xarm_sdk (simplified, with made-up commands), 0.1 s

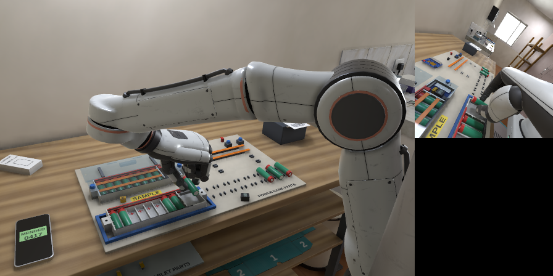R 457 244 894, 14 -18 -97, 24 -95 21, 2, tips 21 50 177, 22 83 178, 9 64 90, -15 60 80, -31 60 72. Base. Camera -213 385 1360, 86 -23 -45, -24 -97 4
arm.set_servo_cartesian([456.8, 244.1, 893.9, 167.9, -5.3, 15.2])
arm.set_gripper_position(12)
arm.move_thumb(21.5, 50.1, 176.8)
arm.move_index(22.4, 83.2, 177.6)
arm.move_middle(9.2, 63.6, 89.6)
arm.move_ring(-14.5, 59.8, 79.7)
arm.move_little(-31.3, 59.5, 72.5)
base.move(0.0, 0.0, 0.0)

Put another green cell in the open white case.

arm.set_servo_cartesian([441.3, 294.3, 892.1, 165.4, -6.1, 15.2])
arm.set_gripper_position(2)
arm.move_thumb(22.3, 59.9, 174.1)
arm.move_index(23.4, 75.0, 175.3)
arm.move_middle(9.1, 63.0, 90.1)
arm.move_ring(-14.8, 60.2, 79.3)
arm.move_little(-30.7, 59.5, 72.6)
base.move(0.1, 0.2, 0.0)
